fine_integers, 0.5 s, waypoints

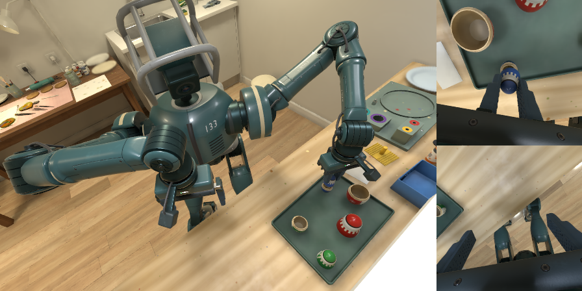R 353 1 1048, 0 0 -100, 0 -100 0, 110. L 258 411 870, -1 -1 -100, 9 -100 1, 25. Base. Camera 573 100 1485, -67 -5 -74, 12 98 -17
35251,87,104757,-31403,16,5,11000,25797,41102,86953,31255,1364,-128,2484,0,0,0

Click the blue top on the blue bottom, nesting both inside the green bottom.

35253,85,104762,-31406,14,-1,11000,25789,41128,85904,31821,960,-271,1917,-20,-6,1
